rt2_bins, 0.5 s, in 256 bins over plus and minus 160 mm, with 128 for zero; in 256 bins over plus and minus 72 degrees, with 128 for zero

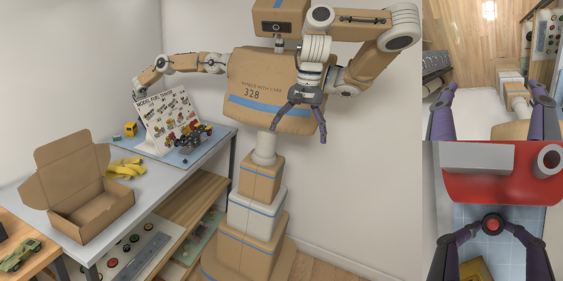R 17 -764 25, -18 -1 -98, -3 100 0, 38, tips 0 -27 146, 0 28 146. L 364 187 377, 0 0 -100, 0 -100 0, 126, tips 0 75 146, 0 -74 147. Base. Camera 1075 299 690, -77 -44 -46, -51 86 3

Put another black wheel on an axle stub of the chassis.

0 129 128 139 128 128 128 207 128 126 129 128 130 129 128 128 128 128 128 128 0 128 128 128 128 128 128 128 128 128
